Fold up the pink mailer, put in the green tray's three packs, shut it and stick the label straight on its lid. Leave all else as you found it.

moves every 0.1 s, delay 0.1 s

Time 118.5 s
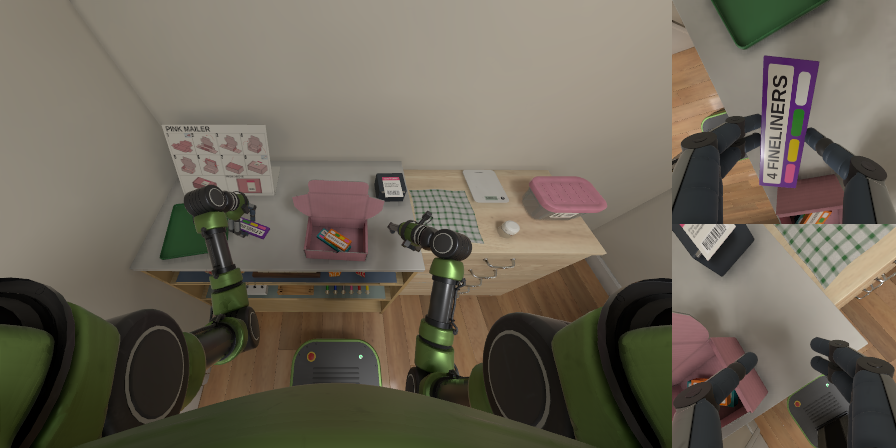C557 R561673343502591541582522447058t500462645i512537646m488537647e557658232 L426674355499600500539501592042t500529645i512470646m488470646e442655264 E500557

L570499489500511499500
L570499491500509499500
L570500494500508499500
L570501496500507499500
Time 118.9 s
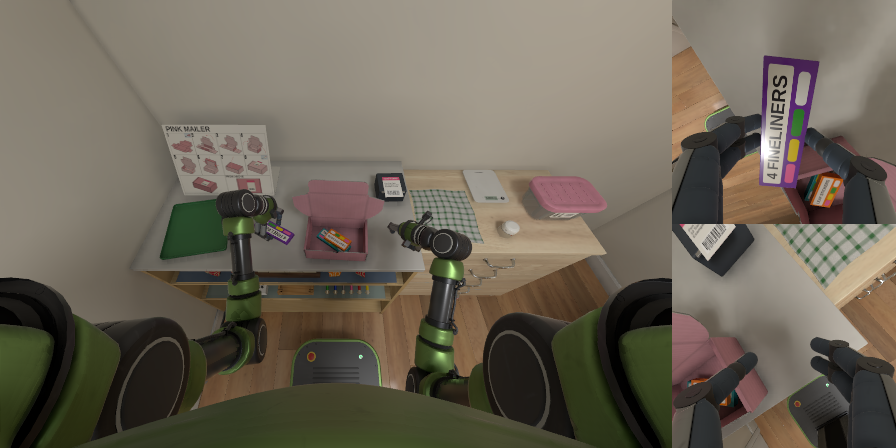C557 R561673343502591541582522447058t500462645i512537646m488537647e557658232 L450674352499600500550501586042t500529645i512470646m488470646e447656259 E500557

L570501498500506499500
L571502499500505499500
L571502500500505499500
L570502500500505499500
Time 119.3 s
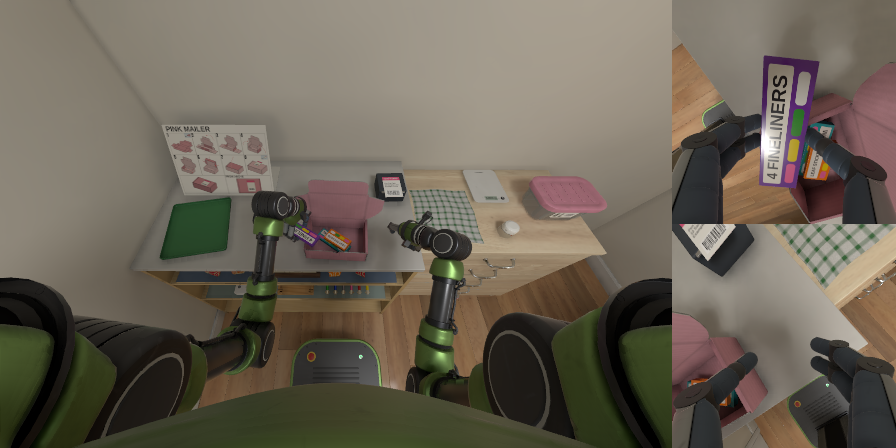C557 R561673343502591541582522447058t500462645i512537646m488537647e557658232 L474674351500600500556500583042t500529645i512470646m488470646e451656260 E500557

L567506502
L560514504500503500500
L546524507501501500500
L527533509501499500500
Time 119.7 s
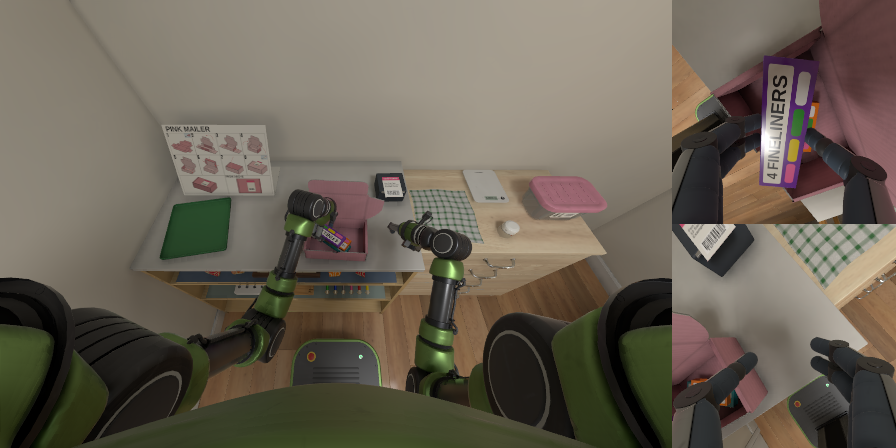C557 R561673343502591541582522447058t500462645i512537646m488537647e557658232 L496677352500600499560501580042t500529645i512470646m488470646e457655264 E500557

L511536508
L502534505
L499525501500499499500
hold
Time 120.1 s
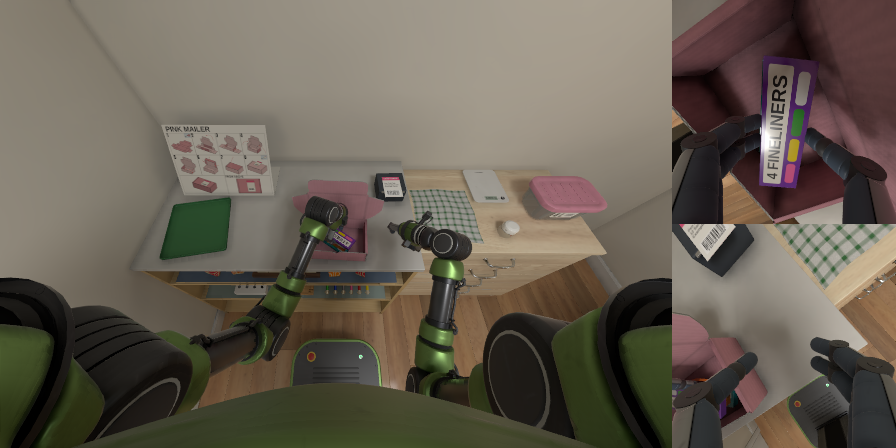C557 R561673343502591541582522447058t500462645i512537646m488537647e556658232 L503688355499600500559501580042t500529645i512470646m488470646e459655265 E500557

L499505499
hold
hold
hold
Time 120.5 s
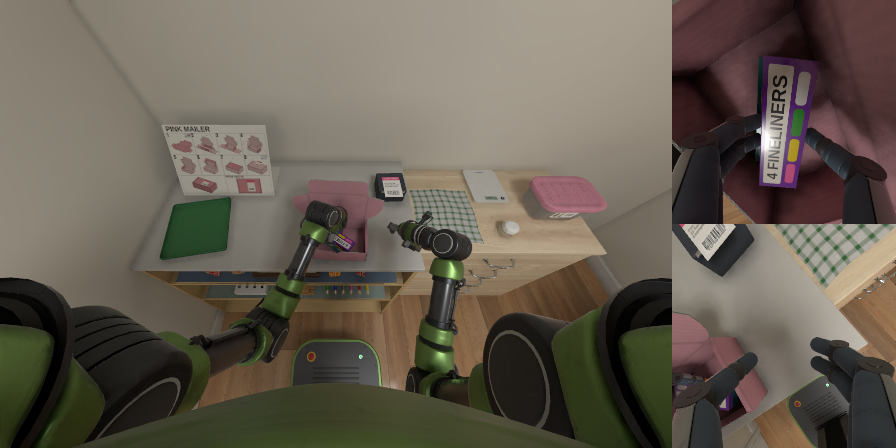C557 R561673343502591541582522447058t500462645i512537646m488537647e556658232 L503692355500600500559500581042t500529645i512470646m488470646e458655264 E500557

hold
hold
L499499499
L498499499
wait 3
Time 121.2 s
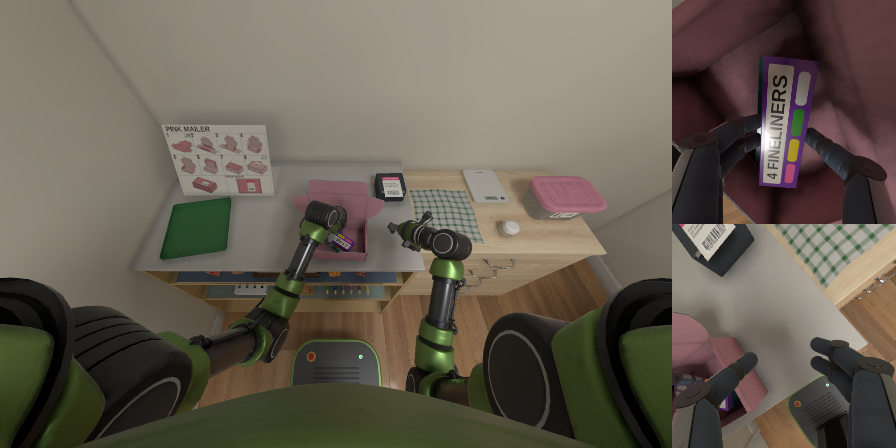C557 R561673343502591541582522447058t500462645i512537646m488537647e557658232 L503692355500600500559500581042t500529645i512470646m488470646e458655264 E500557

Lt500491498i500508499m500507499
L500499499t500497500i500503500m500502500
Lt500501500i500499500m500499500
Lt500502500i500498500m500498500
Lt500503500i500497500m500497500
Lt500504500i500496500m500496500
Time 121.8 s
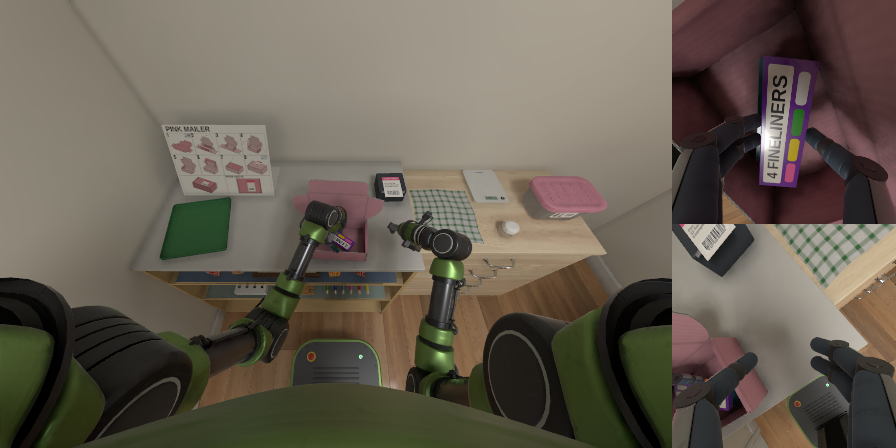C557 R561673343502591541582522447058t500462645i512537646m488537647e556658232 L503692355500600500559500581047t500532645i512468647m488468646e458655264 E500557

Lm500497500
Lt500503500i500498500
L499497499t500502500
L499484497t500502500
L499469494500501500500
